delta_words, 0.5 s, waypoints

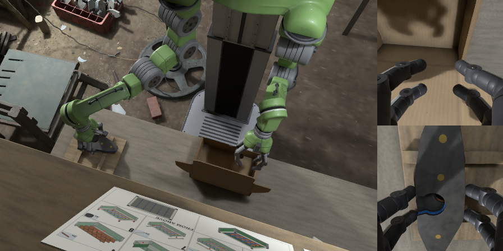R -405 1354 495, -1 100 -4, -27 -4 -96, 59, tips 18 -36 147, 18 38 147, -18 38 146, -18 -39 147. L 192 1233 368, -20 90 -38, 95 8 -31, 35, tips 18 26 146, 18 -25 146, -18 -25 146, -18 26 147. Base. Camera 1400, -1 92 38, 100 2 0

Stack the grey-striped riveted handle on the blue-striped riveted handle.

R right 0 open 17t500491500i500507500m500509500r500493500 L right 0 tipaway 0 open 1t500500500i500500500m500500500r500500500 B500500500
